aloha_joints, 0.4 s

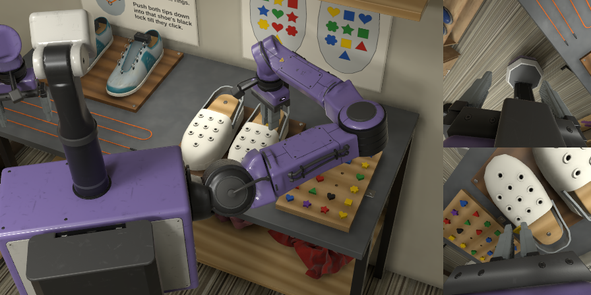R joints 144 78 34 110 65 102 -121, 445 -407 124, 0 -1 -100, 90 43 -1, 16. L joints 151 38 44 112 -22 -91 76, 439 175 247, 0 0 -100, 0 -100 0, 94. Torso joints 700. Base. Camera -782 -146 1263, 71 -8 -70, -15 -99 -4
[2.631, 0.669, 0.761, 1.955, -0.380, -1.586, 1.328, 1.00, 2.506, 1.367, 0.596, 1.923, 1.143, 1.779, -2.107, 0.17, 0.700, 0.000, 0.000, 0.000]

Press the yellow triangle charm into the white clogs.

[2.631, 0.670, 0.761, 1.955, -0.380, -1.586, 1.328, 1.00, 2.314, 1.078, 0.762, 2.002, 1.351, 1.583, -1.731, 0.00, 0.700, 0.000, 0.000, 0.000]
